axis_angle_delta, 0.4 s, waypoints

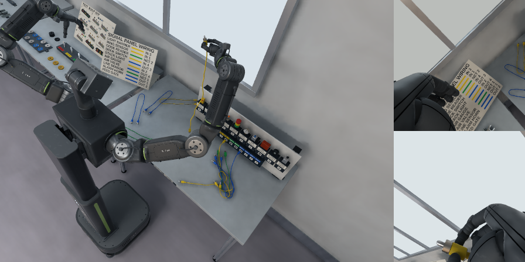R 473 -222 814, -13 99 -5, 98 12 -16, 4, tips 16 26 90, 17 47 93, 6 38 52, -8 36 47, -18 35 42. L 289 444 587, 0 0 -100, -100 0 0, 81, tips 13 10 103, 18 -89 104, 3 -90 105, -11 -90 102, -24 -88 86. Base. Camera -246 -717 1390, 52 32 -79, 65 -75 13

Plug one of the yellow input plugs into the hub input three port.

right position: 0.0 0.0 0.0; gripper: 0.0; thumb: 0.1 0.6 -0.2; index: 0.1 -0.8 -0.4; middle: 0.0 0.0 0.0; ring: 0.0 -0.1 0.1; little: 0.0 0.0 0.0
left position: 0.0 0.0 0.0
base: 0.0 0.0 0.0
